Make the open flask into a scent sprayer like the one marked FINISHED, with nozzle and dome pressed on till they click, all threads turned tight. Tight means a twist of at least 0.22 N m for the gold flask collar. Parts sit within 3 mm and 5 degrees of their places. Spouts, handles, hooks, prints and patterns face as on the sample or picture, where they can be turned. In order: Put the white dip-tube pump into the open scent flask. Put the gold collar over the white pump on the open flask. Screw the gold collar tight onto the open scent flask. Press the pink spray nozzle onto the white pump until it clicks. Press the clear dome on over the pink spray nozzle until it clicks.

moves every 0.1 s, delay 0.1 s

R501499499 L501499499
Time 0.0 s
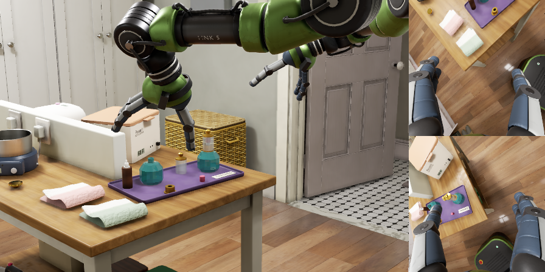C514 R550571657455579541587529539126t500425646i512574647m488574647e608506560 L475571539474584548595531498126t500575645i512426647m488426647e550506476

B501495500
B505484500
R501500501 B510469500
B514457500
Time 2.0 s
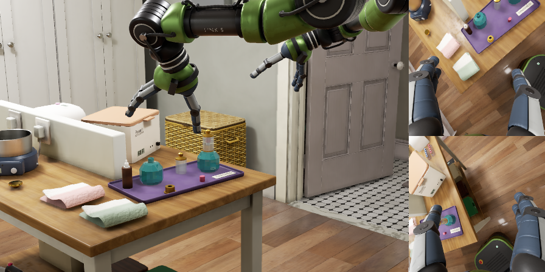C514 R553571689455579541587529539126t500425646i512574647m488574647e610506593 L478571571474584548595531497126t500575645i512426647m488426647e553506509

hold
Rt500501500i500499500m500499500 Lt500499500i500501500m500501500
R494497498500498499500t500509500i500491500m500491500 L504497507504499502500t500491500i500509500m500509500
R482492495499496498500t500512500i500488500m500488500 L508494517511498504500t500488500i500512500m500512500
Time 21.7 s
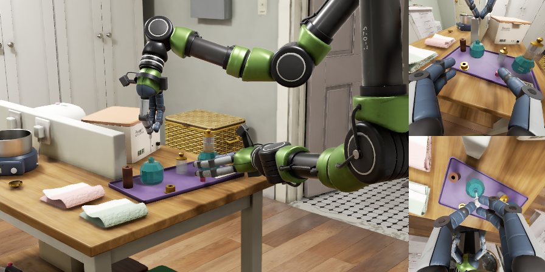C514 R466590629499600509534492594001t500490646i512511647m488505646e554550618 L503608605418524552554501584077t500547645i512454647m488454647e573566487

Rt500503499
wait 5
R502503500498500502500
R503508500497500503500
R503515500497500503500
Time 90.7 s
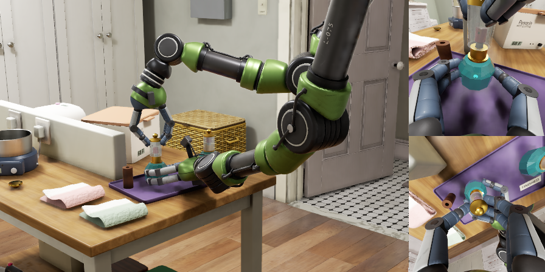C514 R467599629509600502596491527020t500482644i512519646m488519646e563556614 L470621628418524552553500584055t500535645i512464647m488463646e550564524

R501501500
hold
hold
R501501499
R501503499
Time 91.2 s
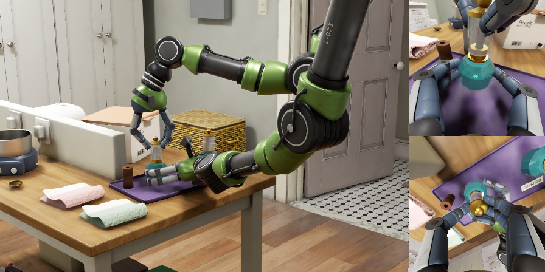C514 R467601629509600502596491527020t500482644i512519646m488519646e563556614 L470621628418524552553500584055t500535645i512464647m488463646e550564524

R501505499
R501506499
R501506499
R502506499
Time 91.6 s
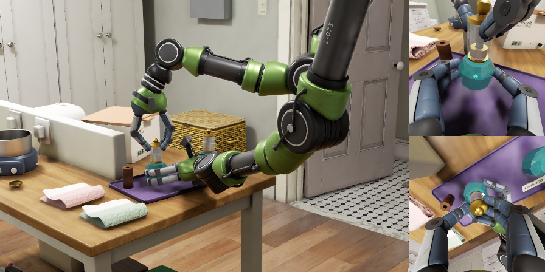C514 R468602629509600502596491527020t500482644i512519646m488519646e564556614 L470621628418524552553500584055t500535645i512464647m488463646e550564524

R502507499
R502509499
R502509500
hold
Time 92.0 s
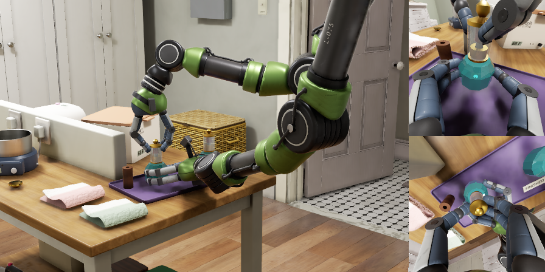C514 R467603629508600502596492527020t500482644i512519646m488519646e564556614 L470621628418524552553500585055t500535645i512464647m488463646e550564524

Rt500528486i500476490m500476490
hold
hold
R503511499t500528485i500475489
R503513499
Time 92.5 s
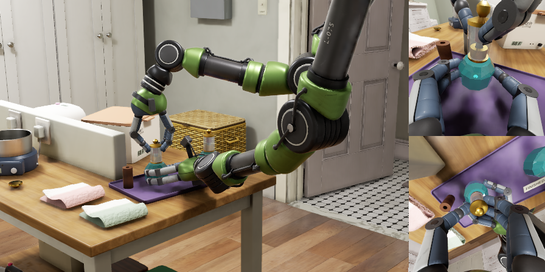C514 R467603629508600502596492527020t500482643i512519646m488520646e563556614 L470621628418524552553500584055t500535645i512464647m488463646e550564524

hold
hold
hold
R504515500t500527486m500473489
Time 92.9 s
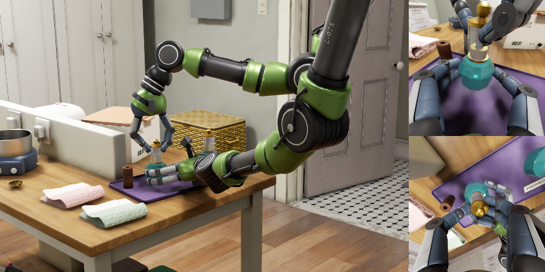C514 R467603629508600502596492527020t500484643i512520646m488521646e563556614 L470621628418524552553500584055t500535645i512464647m488463646e550564524

R504517500
hold
hold
hold
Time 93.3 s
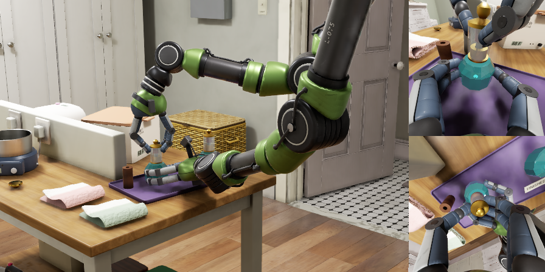C514 R467604629508600502596492527020t500484642i512520645m488521645e563556614 L470621628418524552553500584055t500535645i512464647m488463646e550564524

R504511499
R504506500
R503501500
R502498500
R502497499
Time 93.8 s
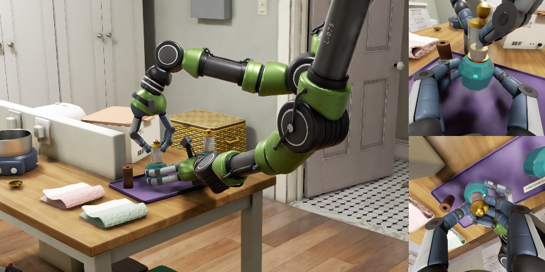C514 R467603629509600502596491527020t500483643i512520646m488520646e563556614 L470621628418524552554500584055t500535645i512464647m488463646e550564524

hold
R502498499
hold
hold
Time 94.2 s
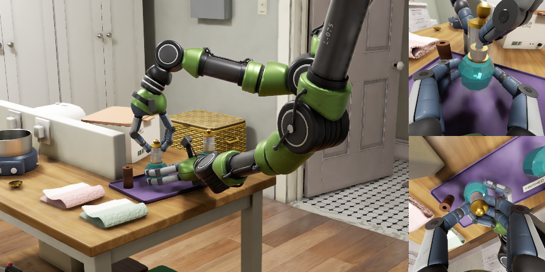C514 R468603629509600502596491527020t500483643i512520646m488520646e563556614 L470621628418524552554500584055t500535645i512464647m488463646e550564524

hold
Lt500491499i500508499m500508499
Lt500500501i500501500m500501500
Lt500501500i500498500m500498500
Lt500502500i500497500m500497500
Lt500503499i500496500m500496500
Lt500509500i500493500m500493500
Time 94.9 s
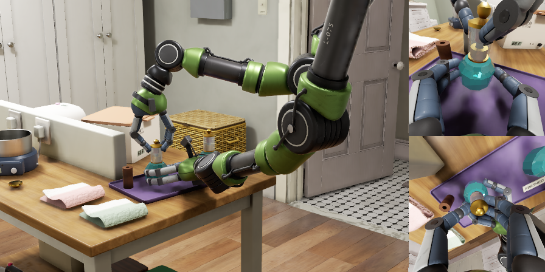C514 R468603629509600502596491527020t500483643i512520646m488520646e564556614 L470621628418524552554500584059t500538645i512462647m488461646e550564524

Lt500510500i500492500m500493500
hold
Lt500503500i500497500
hold
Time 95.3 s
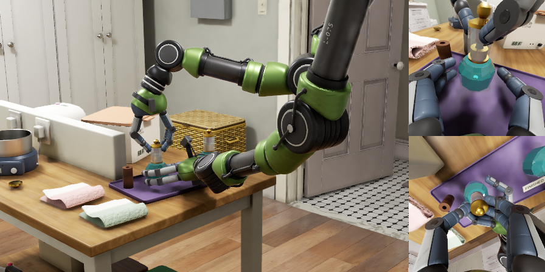C514 R468603629509600502596491527020t500483643i512520646m488520646e564556614 L470621628418524552553500584076t500547645i512454647m488454646e550564524

hold
R500500500
R500500500500498500500
R501500499500496500500
R501500499500494500500
R501500499500494500500
R501500500500495500500
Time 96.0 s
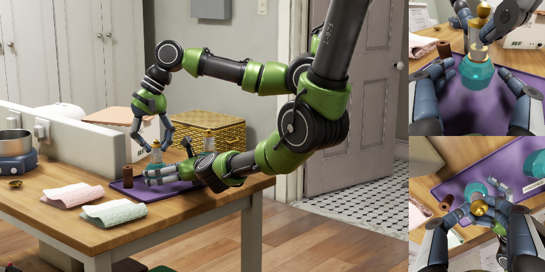C514 R467603629509600502595491531020t500483643i512520646m488520646e563556614 L470621628418524552553500584077t500548645i512453647m488454646e550564524

hold
hold
hold
hold
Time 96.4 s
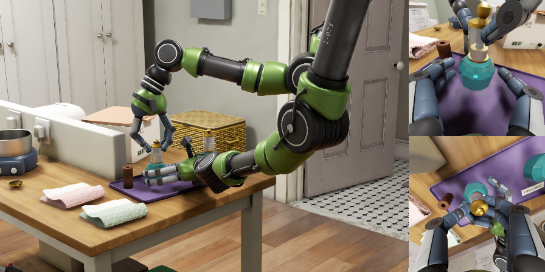C514 R467603629509600503593491535020t500483643i512520646m488520646e563556614 L470621628418524552553500584077t500548645i512453647m488454646e550564524

hold
R501499499500496500500
R501499499500493500500
hold
hold
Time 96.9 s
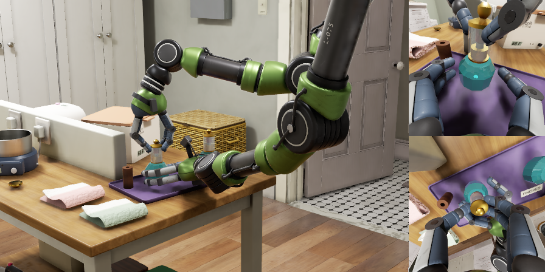C514 R468603629509600503592490539020t500483643i512520646m488520646e563556615 L470621628418524552553500584077t500548645i512453647m488454646e550564524

hold
hold
hold
Rt500515494i500486496m500486496 L508497494
Rt500499500i500499500m500499500 L517494489
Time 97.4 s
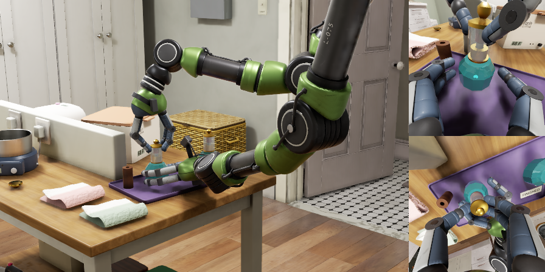C514 R468603629509600503591491540020t500483643i512520646m488520646e563555615 L470621628418524552553500584077t500548645i512453647m488454646e550564524

Rt500499500i500501500m500501500 L527492483
Rt500498500i500502500m500502500 L532490480
Rt500498500i500503500m500503500 L535490478
R501498500t500493501i500506500m500507500 L536491477
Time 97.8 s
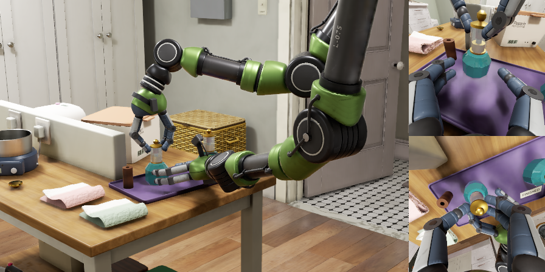C514 R468603629509600503591491540026t500480643i512522646m488523646e562555615 L478618623418525552553500585077t500548645i512453647m488454646e556566516

R501490500t500491501i500507500 L535492477
R501479500500500501500t500493501i500505500 L533493479
R502467499501500505500t500496501i500502500 L527495482
R505461499502500509500 L521497486
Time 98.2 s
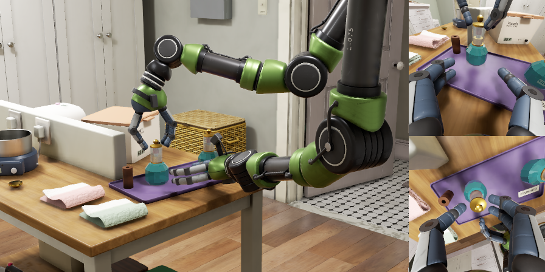C514 R468599629508600503591491540040t500471645i512529646m488529646e562555615 L490616616418525552553500585077t500548645i512453647m488454646e564568505

R511465498503500514500 L513498491
R517472497503500518500
R522480496503500520500t500499500
R525484495503500521500
